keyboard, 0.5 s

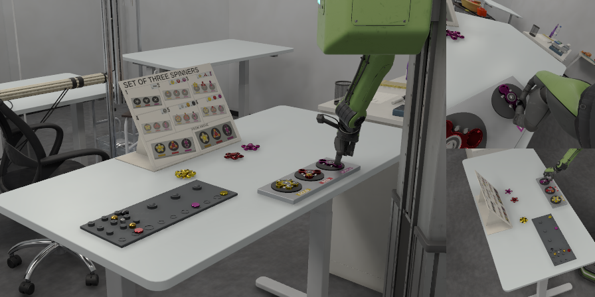R 349 637 1769, -13 99 4, 32 0 95, 6, tips 17 31 107, 18 61 109, 7 45 64, -10 43 57. Camera 668, 0 32 95, 100 0 0

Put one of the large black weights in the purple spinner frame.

> d2 f2 x6
